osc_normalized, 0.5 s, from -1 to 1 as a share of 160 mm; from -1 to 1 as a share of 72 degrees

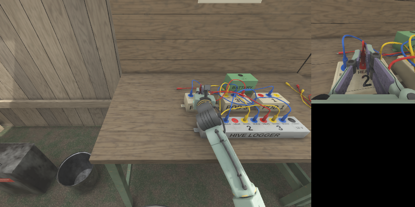R 817 -230 101, 97 -16 -17, -16 -99 2, 11. Base. Head 0 40. Camera 241 0 501, 77 0 -64, 0 -100 0

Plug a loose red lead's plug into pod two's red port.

[0.002, -0.001, -0.103, 0.008, 0.033, 0.000, 1.00, 0.000, 0.000, 0.000, 0.000, 0.000]
